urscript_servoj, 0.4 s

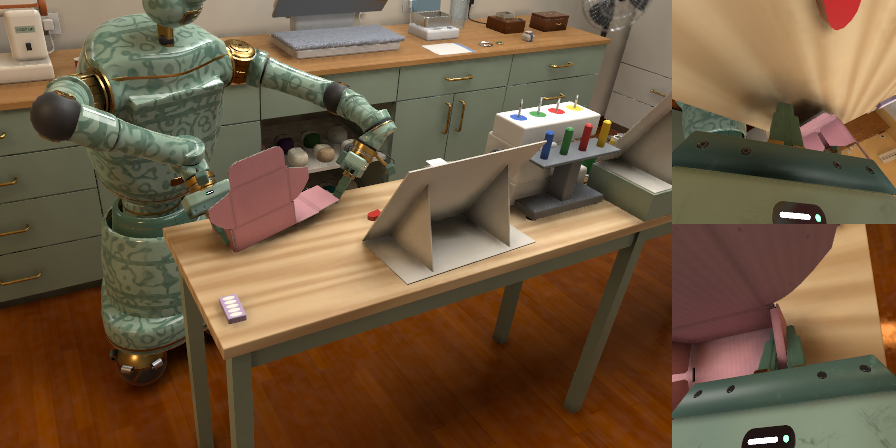R joints 129 35 -127 127 -163 81 -80, 584 -156 788, 69 -2 -73, -18 -97 -14, 9. L joints 89 38 -65 76 135 -101 91, 620 158 787, -12 -57 -82, 46 -76 46, 0. Torso joints 136. Base. Camera 1482 -847 1515, -55 65 -52, 74 67 5
servoj([2.2499, 0.6110, -2.2120, 2.2166, -2.8438, 1.4099, -1.4034]) # right
rq_move(234) # right
servoj([1.5544, 0.6565, -1.1322, 1.3292, 2.3605, -1.7657, 1.5830]) # left
rq_move(255) # left
set_torso([0.136])
set_base([0.000, 0.000, 0.0000])

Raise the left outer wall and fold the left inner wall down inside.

servoj([2.2636, 0.5371, -2.2220, 2.2032, -2.8247, 1.4852, -1.4152]) # right
rq_move(255) # right
servoj([1.6374, 0.5666, -1.1181, 1.2514, 2.3738, -1.8603, 1.4618]) # left
set_base([0.000, 0.000, 0.0003])
